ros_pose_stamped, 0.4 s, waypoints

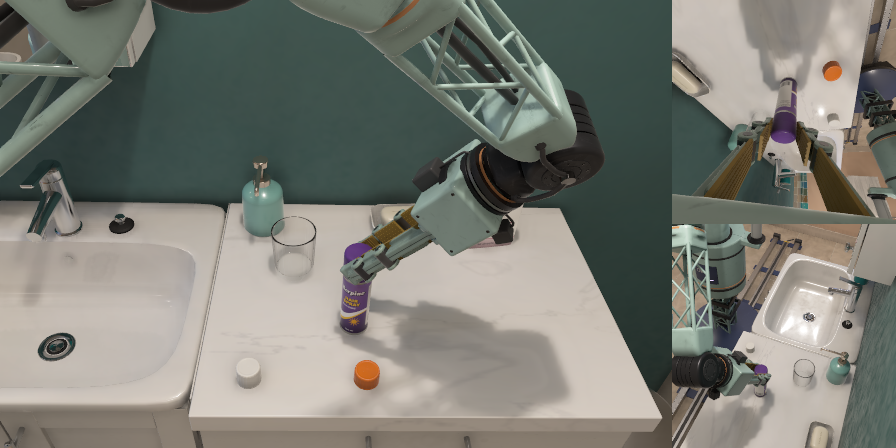R 671 494 157, -56 26 -78, -42 -91 0, 46. Camera 596 -148 765, 3 76 -64, 100 -2 3
pose: {position: {x: 0.6707, y: 0.4936, z: 0.1572}, orientation: {x: -0.923, y: 0.203, z: 0.320, w: 0.071}}
gripper: {position: 0.0459}

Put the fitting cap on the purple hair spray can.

pose: {position: {x: 0.6701, y: 0.4937, z: 0.1629}, orientation: {x: -0.924, y: 0.204, z: 0.317, w: 0.069}}
gripper: {position: 0.0321}
